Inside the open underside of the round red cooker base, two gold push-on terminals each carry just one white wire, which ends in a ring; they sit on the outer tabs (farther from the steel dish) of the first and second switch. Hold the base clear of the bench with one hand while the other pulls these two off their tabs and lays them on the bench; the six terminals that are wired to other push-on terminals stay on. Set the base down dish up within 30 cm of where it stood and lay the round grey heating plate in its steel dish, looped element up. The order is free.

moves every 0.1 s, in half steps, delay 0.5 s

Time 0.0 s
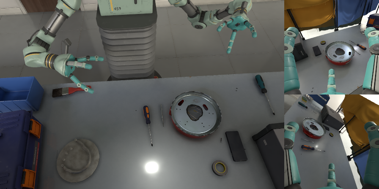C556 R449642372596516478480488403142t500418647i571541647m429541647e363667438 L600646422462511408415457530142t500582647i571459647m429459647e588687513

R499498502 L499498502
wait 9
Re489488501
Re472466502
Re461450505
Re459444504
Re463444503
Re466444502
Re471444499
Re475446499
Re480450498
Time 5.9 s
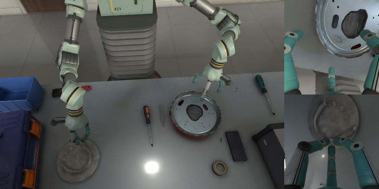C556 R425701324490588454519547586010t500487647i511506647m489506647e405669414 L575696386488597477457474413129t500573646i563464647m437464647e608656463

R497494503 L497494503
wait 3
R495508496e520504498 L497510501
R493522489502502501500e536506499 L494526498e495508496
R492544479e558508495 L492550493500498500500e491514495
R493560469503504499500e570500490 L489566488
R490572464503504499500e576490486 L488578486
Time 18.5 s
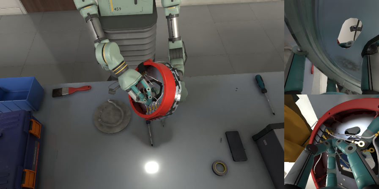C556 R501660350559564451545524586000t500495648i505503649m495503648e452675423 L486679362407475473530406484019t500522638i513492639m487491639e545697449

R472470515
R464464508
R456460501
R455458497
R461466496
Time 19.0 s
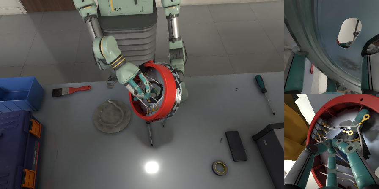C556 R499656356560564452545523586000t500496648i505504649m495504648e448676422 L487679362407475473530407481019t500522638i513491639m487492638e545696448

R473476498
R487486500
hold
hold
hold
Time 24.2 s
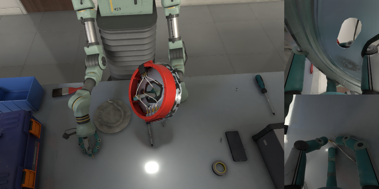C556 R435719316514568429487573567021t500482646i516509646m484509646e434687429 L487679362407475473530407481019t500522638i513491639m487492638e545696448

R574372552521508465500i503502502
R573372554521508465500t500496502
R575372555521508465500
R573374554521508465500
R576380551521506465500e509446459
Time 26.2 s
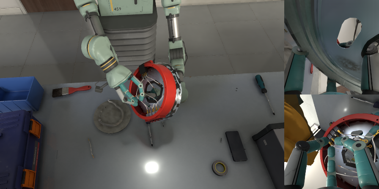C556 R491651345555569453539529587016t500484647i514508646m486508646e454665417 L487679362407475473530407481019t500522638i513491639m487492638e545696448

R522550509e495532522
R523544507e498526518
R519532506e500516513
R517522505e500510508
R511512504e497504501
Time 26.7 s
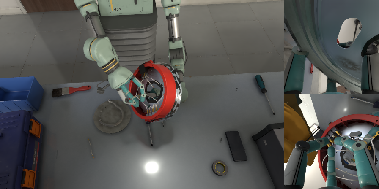C556 R493655346556568453539529588016t500484647i514508646m486508646e454669419 L487679362407475473530407481019t500522638i513491639m487492638e545696448

R506504502e496500499
R501502503
hold
hold
Rt500505500i497498500m504498500
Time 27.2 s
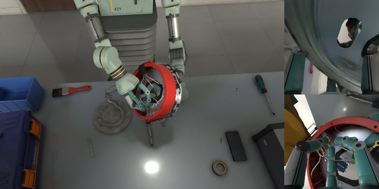C556 R499664347556568453539529588016t500484647i514508647m486508646e453674423 L487679362407475473530407481019t500522638i513491638m487492638e545696448

Ri496498500
Rt500505500i496498500m505498500
Rt500505500i495497500m505498500
Rt500505500i496497500m504498500
Rt500505500i495497500m505497500
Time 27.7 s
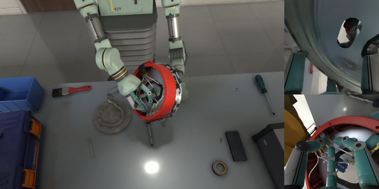C556 R500665346556568453539529588016t500484647i514508647m486507646e453674423 L487679362407475473530407481019t500522638i513491638m487492638e545696448

Rt500506500i495497500m505497500
Rt500507499i494497499m505497499
Rt500507499i493496499m506496499
Rt500510495i490494494m510494494
Rt500510494i489493493m511493493
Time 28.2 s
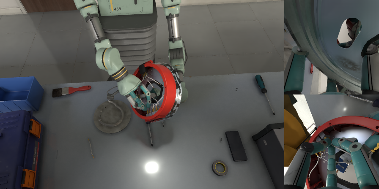C556 R499665346556568453539529588002t500492647i508504647m492505647e453674423 L487679362407475473530407481019t500522638i513491638m487492638e545696448

Rt500511494i489493493m512493493
hold
hold
hold
R498496506
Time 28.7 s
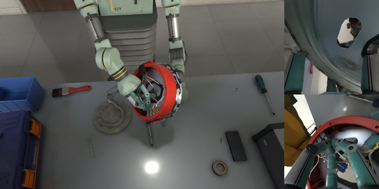C556 R499665346556568453539529587000t500494649i506503648m494504648e453674423 L487679362407475473531407481019t500522638i512491638m487492638e545696448

R498494508
R496492513
R495492517
R493490521i488493493m512493493 Lt500477494
R495490524t500513494i487493492m513492492
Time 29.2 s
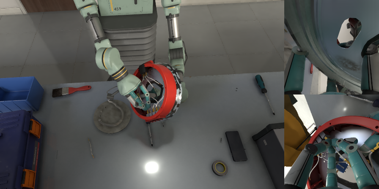C556 R499665346556568453539529587000t500494648i506503648m495504648e453674423 L487679362407475473531407481019t500522638i512491638m487492638e545696448

R497490524t500514493i486492491m514492491 L498496499
R496488526t500515492i485491490m515491490 Lt500475491i481525482
R494488525t500517491i483491489m516491489
R494486527i482491489m517491489 Lt500474490i472518478m529517478
R490484526t500519490i482491488m518491488
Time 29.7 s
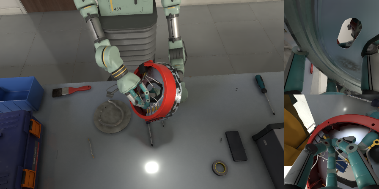C556 R499664349556568452539529587000t500494649i506503648m495503649e452675423 L487679362407475473530406482020t500523638i512491638m487492638e545697449

R487480527t500520489i481490487m519490487
R483478526t500521488i480490486m521490486 Lt500478491i477520480m520520482
R482472526t500522487i479490485m522490485
R474468523t500523487i478489484m522490484 Lm518522483
R464462514t500523486i477488483m523488483
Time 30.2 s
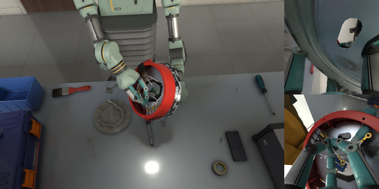C556 R498663353555568452539529587000t500492650i505502648m495501648e450676423 L486679362407475473530406483015t500520638i509489637m493489637e545697449

R457460503500498500500t500524486i476487482m524488482
R455458497i475487481m525487481
R459462496t500525485i474486480m526486480
R470472497t500526484i473486479m527486479
R483484501i473485478m528485478
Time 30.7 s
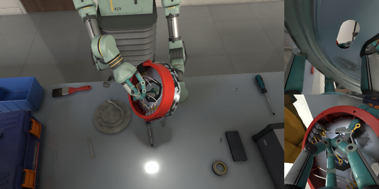C556 R495659357556568453539529587000t500493649i505502648m495501648e446676422 L487679362407475473530406482015t500519638i507487637m496487636e545696449

Rt500527483i472485477m529485477
Rt500528482i471484476m530484476
Rt500529481i470484474m530484474 Lt500479492i478522480m518523483
Ri469483473m531483473
Rt500530480i468483472m532483472
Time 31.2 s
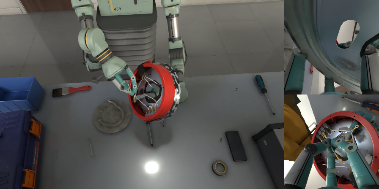C556 R486651357556568453538529588000t500493649i505502648m495502648e437671415 L487679361407475473530407481015t500519638i507487637m496487636e545696448

Rt500531479i468482471m533483471
Rt500532478i467482470m534482470
Rt500532477i466482468m534482468
Rt500533476i466481467m535481467
Rt500534476i465481466m536481466
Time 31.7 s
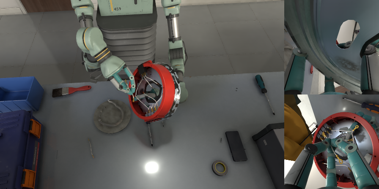C556 R485651357556568453538529588000t500493649i505502648m495502648e436671415 L487679362407475473530407481015t500520638i507488637m496487636e545696448

Rt500534475i464480465m536480465
Ri464480464m537480464
R492498500499500502500t500535474i463479463m538480462
R475500494496500505500t500536473i462479461m538479461 Li478523480m518524482
R450506485491498514500t500537472i462479460m539479460 L503496503502500494500
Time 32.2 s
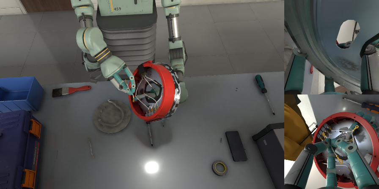C556 R485651357556568453538529588000t500493649i505502648m495502648e437671415 L487679362407475473530407481015t500520638i507488637m496487636e545696448

R420514473485494522500t500537471i461478459m539479458 L515498507505498489500
R404530460482492532500t500538470i461478457m540478457e442506497 L536502513511496478500
R406552446479492535500i460478456m540478455e471522512 L561508521519494466500
R424574435479492535500t500539469i460477455m541478455e523536528 L582510527526494456500
R447598427479494535500t500539468i459477454m541477453e569542542 L597512532532492449500
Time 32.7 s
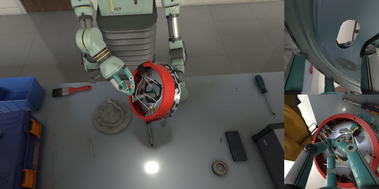C556 R483651356555569452538531587000t500493649i505502648m495502648e433671414 L487679362407475473530407481015t500520638i507488637m495487636e545696448

R465616422481494534500t500540467i459477452m542477452e580540546 L604514534534492446500
R474626421481494534500t500541466i458477451m542477450e567532542 L607514533534490446500
R475628417480494531500t500541465i458476449m543477449e545522531 L605514533534490446500
R475626417480494531500m543476448e531514520 L601512531534490444500
R475624417480494531500t500542464i457476447m543476447e520506510 L601512531534492444500
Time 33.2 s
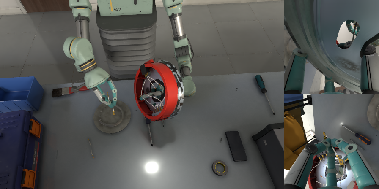C556 R463662343540573445522551583000t500493649i505502648m495502648e430676418 L498682365405500468511406468015t500520638i507488637m495487636e563694454

R478622422480496530500t500542463i457476446m544476445e511496499 L601514531534492444500
R480612431482496526500t500543462i456475444m544476444 L603514532534492446500
R484594449485498521500 L601514531534490446500
R489576467490498514500 L601514531534490446500
R494556486 L600514529534490446500
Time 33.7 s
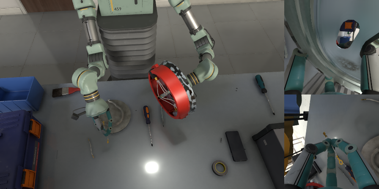C556 R457692324524573436502566575000t500494649i504502647m495502648e440681424 L523688372418548468477422442015t500520638i507488637m495487636e589678457

R497540495 L600514529534492446500
R497528501 L598516528533492447500
R499518504t500541464i458476448m543476447 L590520528532492449500e503454470
Rt500526480i471484471m530484471 L575528523527492454500i479524479m517524482
R499500504t500502494i496498493m504498493 L552540516523494459500
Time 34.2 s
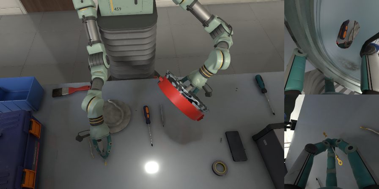C556 R453715310514569429487572568000t500494649i504502647m495502648e440679423 L548694380450585483455458421015t500520638i507488637m495487636e602658454

Rt500489498i510507499m490507499 L527554508519496466500
Rt500488499i512508500m489508500 L508560502515496473500
Rt500491501i510507502 L497560501510496480500e471510466
Rt500497500i505503501m496503501 L496550501507498485500e477506474
Ri501501501 L497538501503500490500e483502480
